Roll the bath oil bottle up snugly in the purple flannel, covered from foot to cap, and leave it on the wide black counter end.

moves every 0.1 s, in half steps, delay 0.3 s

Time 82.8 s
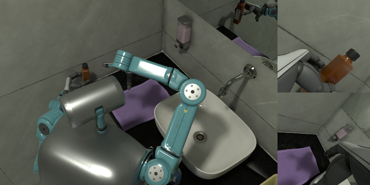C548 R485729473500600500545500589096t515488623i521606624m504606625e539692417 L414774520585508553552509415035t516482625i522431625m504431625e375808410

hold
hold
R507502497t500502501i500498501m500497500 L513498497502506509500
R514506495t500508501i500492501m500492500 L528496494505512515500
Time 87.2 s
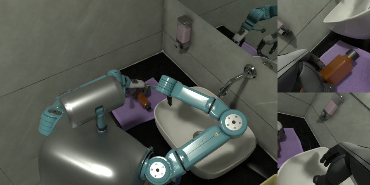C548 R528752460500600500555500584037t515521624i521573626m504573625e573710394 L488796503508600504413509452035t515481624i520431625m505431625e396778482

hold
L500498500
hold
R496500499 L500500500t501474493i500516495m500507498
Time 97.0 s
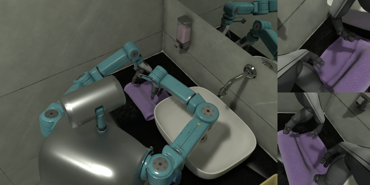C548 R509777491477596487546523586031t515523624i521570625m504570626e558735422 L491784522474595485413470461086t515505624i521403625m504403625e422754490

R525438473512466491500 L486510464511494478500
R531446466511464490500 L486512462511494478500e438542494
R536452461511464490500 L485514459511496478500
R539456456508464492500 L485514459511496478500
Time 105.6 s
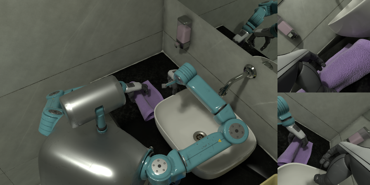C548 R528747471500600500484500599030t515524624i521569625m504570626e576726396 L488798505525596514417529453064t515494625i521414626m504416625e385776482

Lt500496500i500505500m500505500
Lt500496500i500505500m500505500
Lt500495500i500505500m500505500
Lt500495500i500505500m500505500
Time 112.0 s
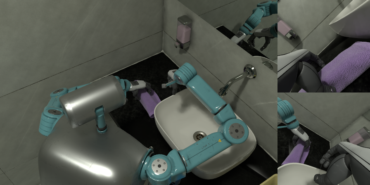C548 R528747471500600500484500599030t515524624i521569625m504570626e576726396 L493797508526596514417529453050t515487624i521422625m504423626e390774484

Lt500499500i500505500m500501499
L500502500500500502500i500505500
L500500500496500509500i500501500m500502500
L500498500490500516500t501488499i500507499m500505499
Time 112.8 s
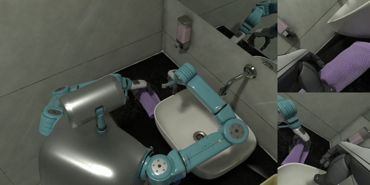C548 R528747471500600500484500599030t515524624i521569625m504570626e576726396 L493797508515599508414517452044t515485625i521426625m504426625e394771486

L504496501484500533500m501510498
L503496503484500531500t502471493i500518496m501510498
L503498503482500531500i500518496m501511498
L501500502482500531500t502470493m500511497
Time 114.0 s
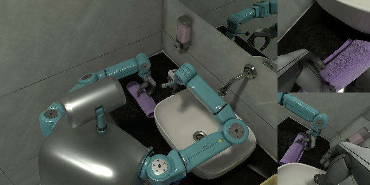C548 R528747471500600500484500599030t515524624i521569625m504570626e576726396 L492797507449581471429441461042t515485625i521428625m504429625e434751486

hold
hold
hold
L508502508503498495500e499490504
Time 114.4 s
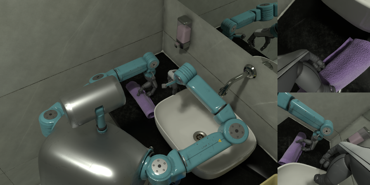C548 R528747471500600500484500599030t515524624i521569625m504570626e576726396 L492797507439571465438429466042t515486625i521429625m504429625e445747479

L518502512507498489500t502478496i499510498m500503499e495486505
L521500515510500482500t501498501i500491502m500488501e478496515
L520498513511500478500t501515500i500477500m500476500e459508525
L516494510514500475500t500518499i500475499m500477500
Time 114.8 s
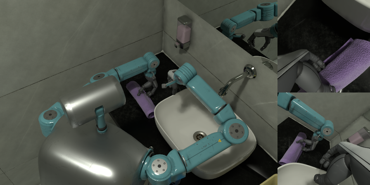C548 R528747471500600500484500599030t515524624i521569625m504570626e576726396 L494797508441574467436432464042t515486625i521429625m504429625e445745480

L513490507515500473500t500518498
L505476503516500469500t500508499i500495499
L498464500516500469500t500501500
L493454496516498469500e427514524
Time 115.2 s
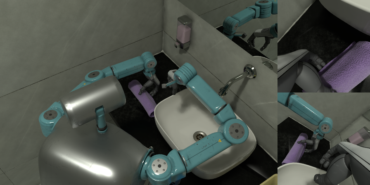C548 R528747471500600500484500599030t515524624i521569625m504570626e577726396 L498796510455586475425448458084t515503624i521403625m504404626e435747486

L489448493516498467500
L482438490518500467500t500499500
L473428485518502469500
L468420480516500469500
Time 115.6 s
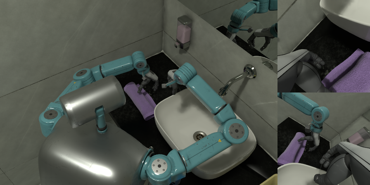C548 R528747471500600500484500599030t515524624i521569625m504570626e576726396 L498788510477596486416473453086t515504624i521403625m504403626e419750491

L466422480515500471500
L469434482512500476500
L478450487508502483500
L489474493504502491500
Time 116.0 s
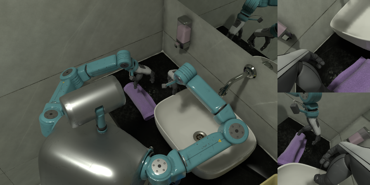C548 R528747471500600500484500599030t515524624i521569625m504570626e576726396 L492771507499600500413499451085t515503624i521403625m504403626e403749493

hold
L500500500
hold
L500504500
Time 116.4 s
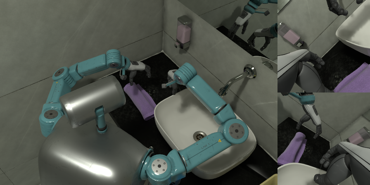C548 R528747471500600500484500599030t515524624i521569625m504570626e576726396 L489765506508600504413509452085t515503624i521403625m504403626e398749494

L497528497500500498500
L493556496503500497500
L489578495503500495500e466540488
L487586493503500495500
L489576493503500495500
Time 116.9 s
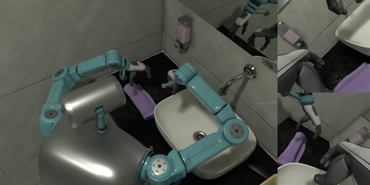C548 R528747471500600500484500599030t515524624i521569625m504570626e576726396 L489769505509600504413510452085t515503624i521403625m504403626e396752493

L493560494501500496500
L497532497
hold
L500500500
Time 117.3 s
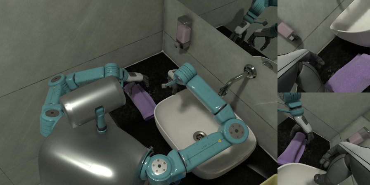C548 R528747471500600500484500599030t515524624i521569625m504570626e576726396 L487785504512599507414514452085t515503624i521403625m504403626e389761490

hold
L500504500500500498500t500496500i500504500m500502499
L500520500504500491500t500494500i500506500m500504499
L498540500510500486500t500494500i500506500m500505500
L496548499510500484500t500494500i500506500m500505500
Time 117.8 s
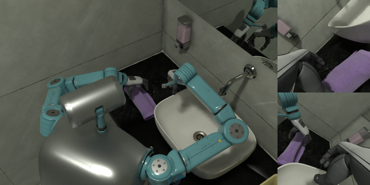C548 R528747471500600500484500599030t515524624i521569625m504570626e576726396 L486788504513599507414514452085t515503624i521404625m504403626e388762489

L497542497508500483500t500494500i500506500m500505500
L499526498505500489500t500494500i500506500m500505500
Lt500495500i500506500m500505500
Lt500495500i500506500m500505500
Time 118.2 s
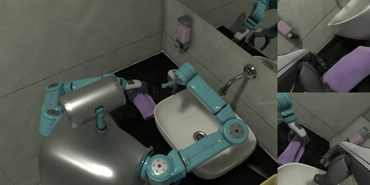C548 R528747471500600500484500599030t515524624i521569625m504570626e576726396 L486796504523597513416526453070t515496624i521412625m504409625e382769485

Lt500495500i500506500m500505500
Lt500495500i500505500m500505500
Lt500495500i500505500m500505500
Lt500495500i500505500m500505500
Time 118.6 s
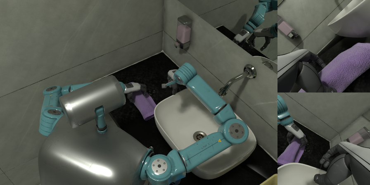C548 R528747471500600500484500599030t515524624i521569625m504570626e576726396 L486798504526596514417529453058t515491624i521419625m504416625e381770484

Lt500495500m500505500
Lt500499500i500505500m500505500
Lm500505500
Li500505500m500505500
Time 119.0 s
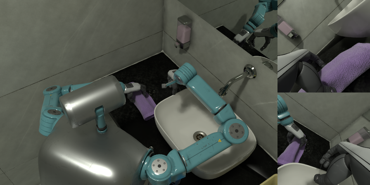C548 R528747471500600500484500599030t515524624i521569625m504570626e576726396 L486798504526596514417529453052t515489624i521423625m504422625e382770484

Lt500498500i500505500m500505500
Li500505500m500505500
L500500500500500502500t500498500i500506500m500506500
L500500500496500509500i500507499m500506499
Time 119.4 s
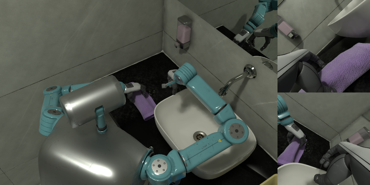C548 R528747471500600500484500599030t515524624i521569625m504570626e576726396 L486798504526596514417529453050t515491624i521426626m504426626e382770484

L500498500492500517500i500507499m500507499
L501496502486500523500i500507499m500507499
L501496502483500529500
L501496502482498533500i500506500m500506499
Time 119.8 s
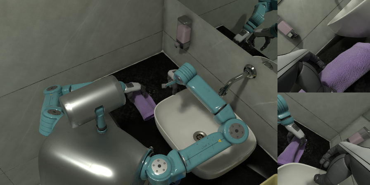C548 R528747471500600500484500599030t515524624i521569625m504570626e576726396 L486797504522597512415525453048t515493624i521430626m504430626e384768486

L501496502484500533500m501506499
L503496503484500531500i500506499m501506499e556466517
L504496501482500531500t500496500i500508499m500506499
L504498501482500533500t500497500m500506499
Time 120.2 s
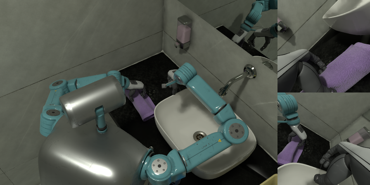C548 R528747471500600500484500599030t515524624i521569625m504570626e576726396 L486797504500600500413500451045t515494624i521434626m504434626e395762490

L503498503482500533500t500491500i500504499m500503499
R500500500 L503500503484500531500t501480499i499510496m500506497
L504502501484500531500t502469497i499516494m500509496
L504502501482500533500t502467496i499519493m501511496
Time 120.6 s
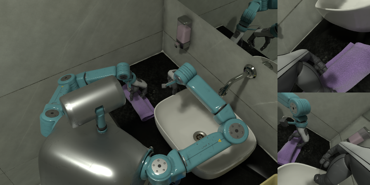C548 R528747471500600500484500599030t515524624i521569625m504570626e576726396 L486797504477596487416474453044t515496624i521437626m504437626e407756492

L501504502482500533500
L501506502484500531500t502467495
L502506500484500531500i499520493m500512495
L502508500484500531500
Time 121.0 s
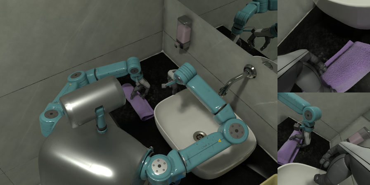C548 R528747471500600500484500599030t515524624i521569625m504570626e576726396 L485797503456586474425449458042t515494624i521436626m504436626e421752490

L500508500485500529500
L498508500486500525500
L498506500489500520500
hold
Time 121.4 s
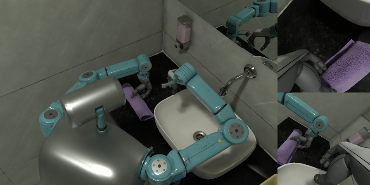C548 R528747471500600500484500599030t515524624i521569625m504570626e576726396 L485798503438570465439429466042t515493624i522436626m504436626e436749485

hold
L500500502
hold
hold
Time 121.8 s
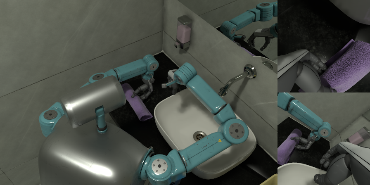C548 R528747471500600500484500599030t515524624i521569625m504570626e576726396 L485798503431560461447420471042t515493624i522436626m504436626e444747481

L511498507503500495500e502486500
L520496511507500489500t501477498i499508497m500502498e500480502
L523494514510500482500t500495501i499485501m500482500e483486512
L520494511511500478500t500508501i499470500m500472500
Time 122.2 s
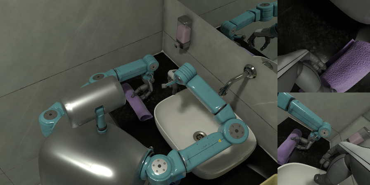C548 R528747471500600500484500599030t515524624i521569625m504570626e576726396 L485799503431561461447421471042t515493624i522436626m504436626e444746481

L516492510514500475500t500513500i499469499m500475500
L513490507515500473500t501514499i500481498m500483499
L507482504515498471500t500507498
L502474500515500471500t500501499i500498499m500497499
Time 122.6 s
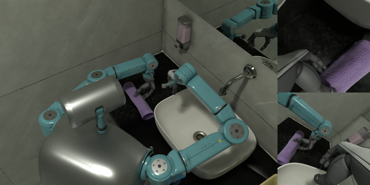C548 R528747471500600500484500599030t515524624i521569625m504570626e576726396 L490798506440572466437431465067t515496626i521414627m504414627e438745485

L496464499516500469500i500501500
L495456497516500469500t500498500
L489450493518500469500
L482446488518500469500
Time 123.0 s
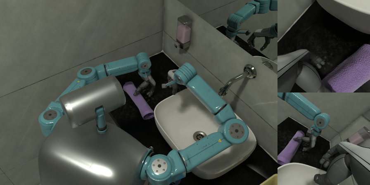C548 R528747471500600500484500599030t515524624i521569625m504570626e576726396 L492794507457587476424451458087t515504624i521402625m504403625e423745491

L473440483516500467500
L467434482516500467500
L464430479516500469500
L466432478515502471500
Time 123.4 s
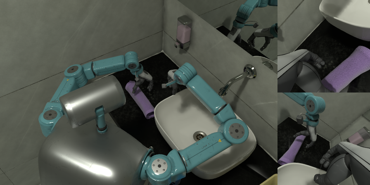C548 R528747471500600500484500599030t515524624i521569625m504570626e576726396 L490783506479597489416476452084t515503624i521403625m504403625e406745494

L471446483514502477500
L478460489510500484500
L489478493504500491500
hold
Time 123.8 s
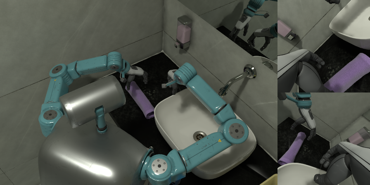C548 R528747471500600500484500599030t515524624i521569625m504570626e576726396 L483769502502600501413502451084t515503624i521403625m504403625e391744493

hold
hold
hold
hold
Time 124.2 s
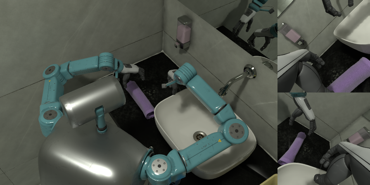C548 R528747471500600500484500599030t515524624i521569625m504570626e576726396 L481765501508600504413509451084t515503624i521403625m504403625e388743493

hold
hold
hold
hold
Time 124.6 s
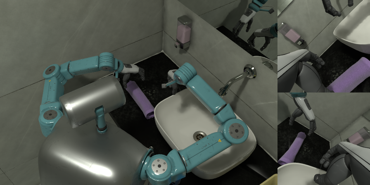C548 R528747471500600500484500599030t515524624i521569625m504570626e576726396 L482765501508600504413509452084t515503624i521403625m504403625e388743493

hold
hold
hold
hold
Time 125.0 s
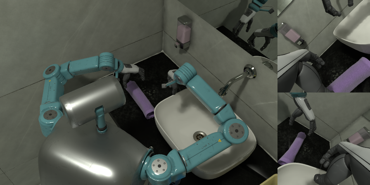C548 R528747471500600500484500599030t515524624i521569625m504570626e576726396 L482765501508600504413509452084t515503624i521403625m504403625e388743493

done
